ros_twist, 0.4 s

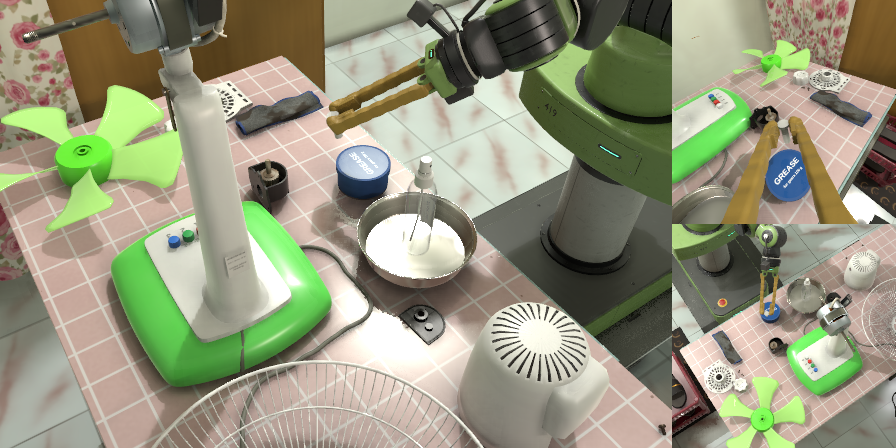R 631 -44 114, 63 -53 -56, -62 -79 5, 14. Camera 1014 554 643, -37 -59 -72, -85 53 0

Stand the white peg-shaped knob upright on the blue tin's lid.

twist: {linear: {x: -0.061, y: 0.062, z: -0.044}, angular: {x: -0.26, y: -0.38, z: 0.07}}
gripper: {position: 0.000}
